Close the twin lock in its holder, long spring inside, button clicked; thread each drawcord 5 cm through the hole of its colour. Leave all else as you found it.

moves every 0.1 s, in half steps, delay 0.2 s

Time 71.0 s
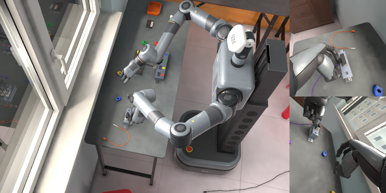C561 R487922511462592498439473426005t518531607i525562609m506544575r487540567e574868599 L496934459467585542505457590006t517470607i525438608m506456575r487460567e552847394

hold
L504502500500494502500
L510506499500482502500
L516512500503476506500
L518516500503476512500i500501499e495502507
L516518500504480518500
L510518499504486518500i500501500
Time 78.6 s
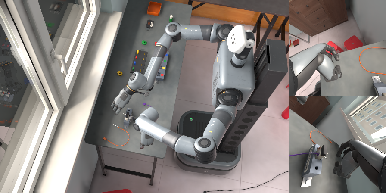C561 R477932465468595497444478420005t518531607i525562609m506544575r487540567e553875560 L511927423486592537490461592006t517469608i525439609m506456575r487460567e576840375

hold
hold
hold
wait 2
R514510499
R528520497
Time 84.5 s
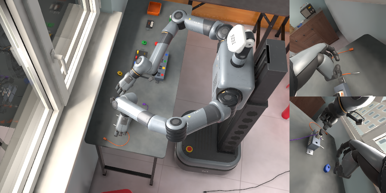C561 R483924500462592495441472424005t517531607i525561609m506544574r487540566e568872591 L478935441490599509520493598003t517467608i525440609m506456575r487460567e545849405

R517486550 L500512522496504502500
R509492527 L501506512
R501498510500502500500
hold
R500500498500500500500 L500500500
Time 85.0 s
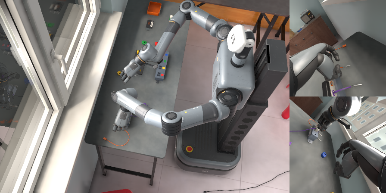C561 R487921512461592495440470426005t517531607i525561609m506544574r487540566e576869600 L478938446490599506523496597003t517467608i525440609m506456575r487460567e543851410

hold
hold
hold
L500502500
L500508500
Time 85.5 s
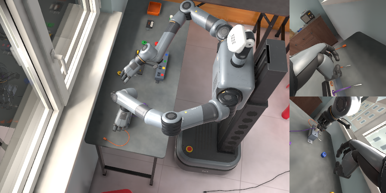C561 R487921511461592495440470426005t517531607i525561609m506544574r487540566e576869600 L478938446490599506523496597003t517467608i525440609m506456575r487460567e543851410

L498510500
L498510502
L498510502
L500512500500498500500
L500510500
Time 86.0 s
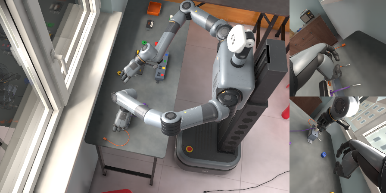C561 R487921511461592495440470426005t517531607i525561609m506544574r487540566e576869600 L477940446490599506523496597003t517467608i525440609m506456575r487460567e542852411

L500510502
L498510502
L498512500
L498512500
L500510500
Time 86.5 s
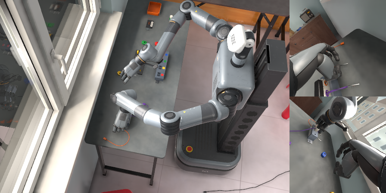C561 R487921511461592495440470426005t517531607i525561609m506544574r487540566e576869600 L477943447490599506523496597003t517467608i525440609m506456575r487460567e542854412

L500510500
L500510500
L500510500
L500510500
L500512500
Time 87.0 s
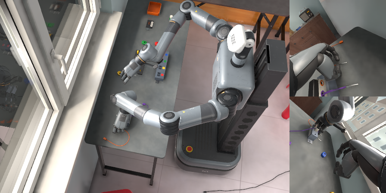C561 R487921511461592495440470426005t517531607i525561609m506544574r487540566e576869600 L477946447490599506522496597003t517467608i525440609m506456575r487460567e541856412

L500500500
hold
L500500500
hold
hold
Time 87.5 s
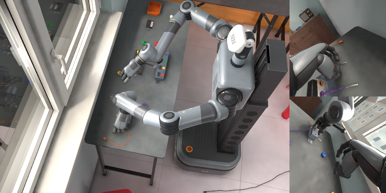C561 R487921511461592495440470426005t517531607i525561609m506544574r487540566e576869600 L477946446490599506523496597003t517467608i525440609m506456575r487460567e541856412

hold
Lt500497500i499505500
Lt500496500
L500500500500498500500i499505500
Lt500496500i499505500
Lt500496500i499505500
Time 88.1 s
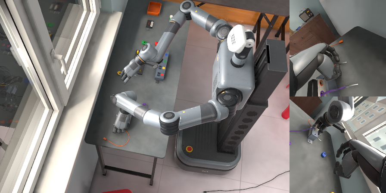C561 R487921511461592495440470426005t517531607i525561609m506544574r487540566e576869600 L477946447490599506522496597000t517464608i525444609m506456575r487460567e541856413

L500502500t500496500
Lt500500499i500501499
Lt501497498i500504497m500500499r500500499
Lt501495497i499506496m500500497r500500497
hold
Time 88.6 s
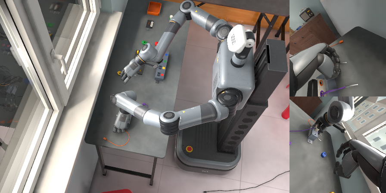C561 R487921511461592495440470426005t517531607i525561609m506544574r487540566e576869600 L477946447489599506522496598000t517462608i524448609m506456575r487460567e541856413

Lm500500497r500500497
Lm500500497r500500497
Lm500500497r500500497
hold
Lm500500497r500500497
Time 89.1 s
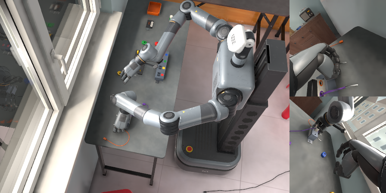C561 R487921511461592495440470426005t517531607i525561609m506544574r487540566e576869600 L477946446490599506522496598000t517462607i524448609m506456570r487460562e541856413

L500496502
L502480500
L505462491502498500500m500500497r500499498
L516454478506492495500
L531458465511488493500
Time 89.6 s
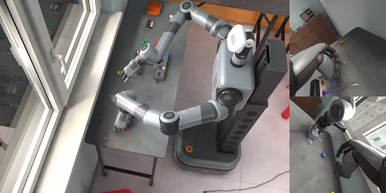C561 R487921511461592495440470426005t517531607i525561609m506544574r487540566e576869600 L477942446490599507521496598000t517462607i524448609m506456566r487460558e542853411

L546466459515484490500m500499498r500498499
L558474462515484490500
L568488473513486493500
L573496482513486493500
L576500494513486491500
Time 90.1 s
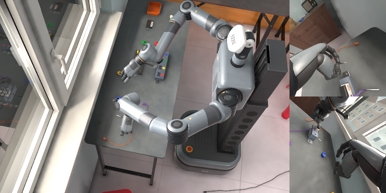C561 R487921511461592495440470426005t517531607i525561609m506544574r487540566e576869600 L490934438494598518508483598000t517462607i524448609m506455563r486457556e551848396

L577502504515484490500
L574502514515484490500
L563500528515484488500
L543500546513486491500
L512500557509490493500
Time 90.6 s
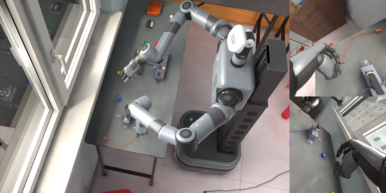C561 R487921511461592495440470426005t517531607i525561609m506544574r487540566e576869600 L511934442499595532491468594000t517462607i524448609m506455563r486457556e559847387

L478502557
L452502543
L446500526e470504539
L459498512
L480498504
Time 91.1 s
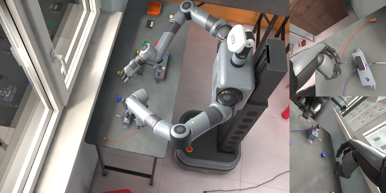C561 R487921511461592495440470426005t517531607i525561609m506544574r487540566e576869600 L503934453500594534487466593000t517462607i524448609m506455563r486457556e551850396

hold
hold
hold
hold
hold
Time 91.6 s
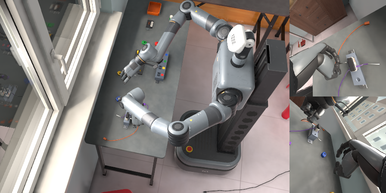C561 R487921511461592495440470426005t517531607i525561609m506544574r487540566e576869600 L502934453500594535487466593000t517462607i524448609m506455563r486457556e550850397

hold
L498500500500498502500
L494500501500496502500
L490500501502494502500
L490500501
L490500503500498502500
L490500503
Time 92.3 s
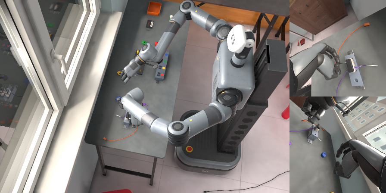C561 R487921511461592495440470426005t517531607i525561609m506544574r487540566e576869600 L500934453498593536485465592000t517462607i524448609m506455563r486457556e550850397

L488498503
L488498501
L490500501
L490500503
L492500503
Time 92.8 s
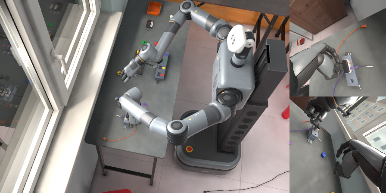C561 R487921511461592495440470426005t517531607i525561609m506544574r487540566e576869600 L497934454497594535484465592000t517462607i524448609m506455563r486457556e548850399

hold
L498500500
hold
hold
Lt501496498i500505497m500500501
Lt501500499i500500498m500501504r500501503
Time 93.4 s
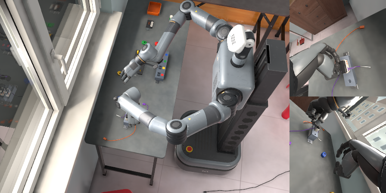C561 R487921511461592495440470426005t517531607i525561609m506544574r487540566e576869600 L496934454497594535485465592000t517462607i524448609m506455563r486457556e548851400

Lt501505500i501493499m500500507r500500506
Lt500508500i501489500m500501509r500502509
Lm500500506r500502507
Lm500501505
hold
Lr500500501
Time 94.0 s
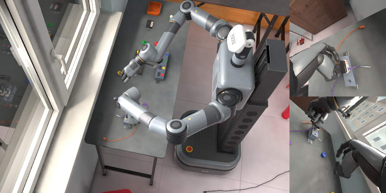C561 R487921511461592495440470426005t517531607i525561609m506544574r487540566e576869600 L496934454497594535485465592005t517469607i525438609m506456573r487460566e548851400

hold
hold
L504500500500498504500
L510504501501496514500
L514508501500494524500
L518510498499492530500
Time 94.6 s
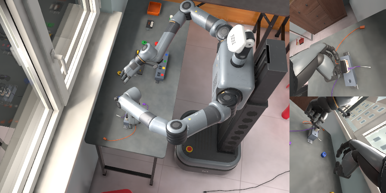C561 R487921511461592495440470426005t517531607i525561609m506544574r487540566e576869600 L497935454490593536485463592006t517470607i525437609m506457575r487460567e549850398

L516512498501492532500
L512514501504492534500
L510514501505490532500
L506514499507490529500
L504514500507490527500
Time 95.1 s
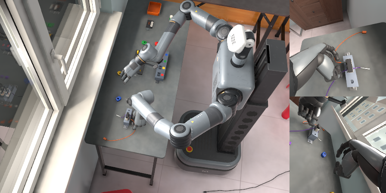C561 R487921511461592495440470426005t517531607i525561609m506544574r487540566e576869600 L499938454463586535489458590006t517470607i525437609m506457575r487460567e553849393

L504510500504492522500
L504506500503496514500
L502504500501498506500
hold
L500500502500500500500
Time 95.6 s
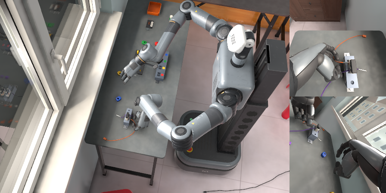C561 R487921511461592495440470426005t517531607i525561609m506544574r487540566e576869600 L499940454447577536491453588006t517470607i525437609m506457575r487460567e554850392

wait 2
Lt501498500i500502500
Lt501495500i500505500
hold
Lt500497500i500505500
Lt500498500i500505500
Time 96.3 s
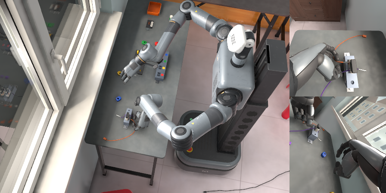C561 R487921511461592495440470426005t517531607i525561609m506544574r487540566e576869600 L499940454447577536491453588002t518467607i525440609m506457575r487460567e553850392

Lt500498500i500505500
Lt500497500i500505499
Lt500497500i500505499
Lt500496500i500505499
Lt500496500i500505499
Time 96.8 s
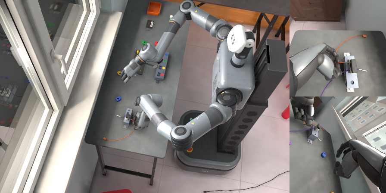C561 R487921511461592495440470426005t517531607i525561609m506544574r487540566e576869600 L499940454447577536491453588000t518463608i524448609m506457575r487460567e553850392

Lt500500499i500501499
Lt500497498i500504497m500500499r500500499
Lt500494497i499506496m500500497r500500497
Lt501492497i500507496
Lm500500497r500500497
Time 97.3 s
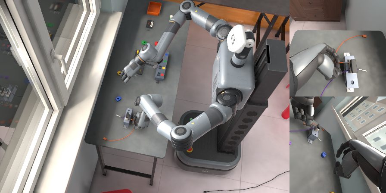C561 R487921511461592495440470426005t517531607i525561609m506544574r487540566e576869600 L499940454447577536491453588000t518463608i524449609m506457574r487460566e553850392

Lm500500497r500500497
Lt500494497m500500497r500500497
Lm500500497r500500497
Lm500500497r500500497
Lm500500497
